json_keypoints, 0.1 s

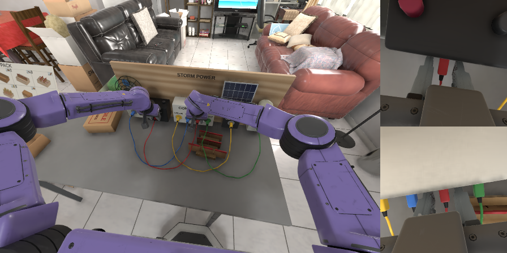R 627 25 89, 42 -2 -91, -5 -100 0, 32. L 627 252 85, 41 -2 -91, -5 -100 0, 32. Base. Camera 128 9 616, 65 7 -76, 11 -99 0
{"right": {"points": [576.9, 27.8, 197.5, 628.5, 50.9, 88.6, 626.1, -0.6, 88.7]}, "left": {"points": [577.3, 254.2, 194.5, 625.8, 225.9, 85.4, 628.3, 277.4, 85.3]}, "base": [0.0, 0.0, 0.000]}

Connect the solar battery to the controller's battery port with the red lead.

{"right": {"points": [570.0, 28.2, 211.3, 621.6, 51.3, 102.4, 619.2, -0.2, 102.5]}, "left": {"points": [570.2, 255.5, 209.3, 618.8, 227.2, 100.2, 621.3, 278.7, 100.1]}, "base": [0.2, 0.0, 0.000]}
